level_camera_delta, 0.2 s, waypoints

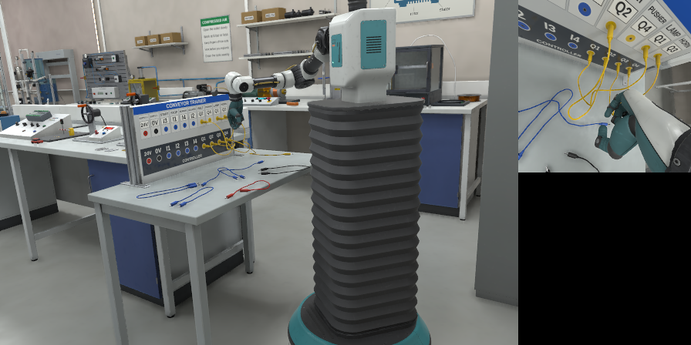R -115 293 1995, 27 92 -28, -39 37 84, 8, tips 18 31 107, 18 63 108, 7 44 74, -10 40 66, -21 39 59. Base. Camera 1256, -1 25 97, 100 6 0

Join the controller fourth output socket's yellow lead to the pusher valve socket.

R519517489493481490501t500499500i500500500m500500500r500500499l500500500 B500500500
